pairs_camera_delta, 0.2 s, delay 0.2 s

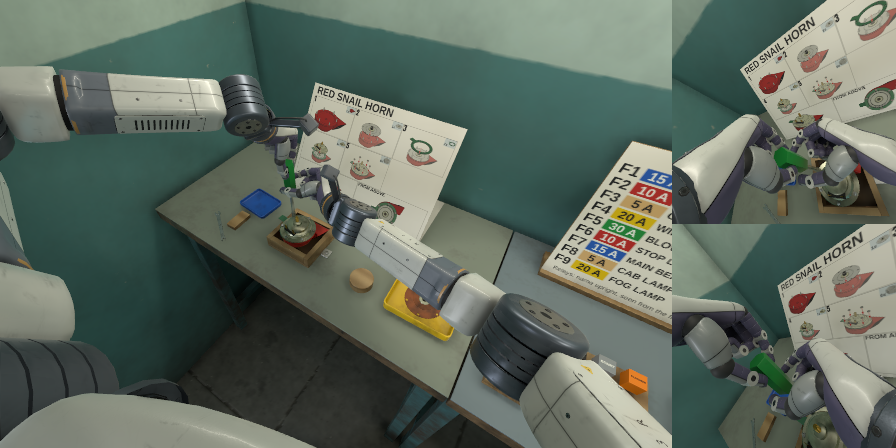R -104 -95 733, -89 -5 46, 37 -69 62, 23, tips 15 20 125, 15 73 125, 6 44 74, -10 41 66, -22 39 60. L -107 -124 704, -1 67 74, -25 72 -65, 12, tips 16 -27 124, 16 -63 125, 7 -45 63, -10 -42 56, -22 -42 51. Base. Head 24 48. Camera 646, 0 -67 -74

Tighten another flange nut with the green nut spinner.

R: position x=+0 y=+1 z=+1 grip=+1 thumb thumb_x=+0 thumb_y=-1 thumb_z=+0 index index_x=+0 index_y=+0 index_z=+0 middle middle_x=+0 middle_y=+0 middle_z=+0 ring ring_x=+0 ring_y=+0 ring_z=+0 little little_x=+0 little_y=+0 little_z=+0 | L: position x=+2 y=-1 z=+1 rotation rx=+0.1 ry=+23.4 rz=+24.9 grip=-12 thumb thumb_x=+1 thumb_y=-12 thumb_z=-3 index index_x=+2 index_y=+13 index_z=-4 middle middle_x=+0 middle_y=+0 middle_z=+0 ring ring_x=+0 ring_y=+0 ring_z=+0 little little_x=+1 little_y=+1 little_z=+1 | base forward=+0 left=+0 turn_left=+0.0 | head pan=-0.1 tilt=+0.0
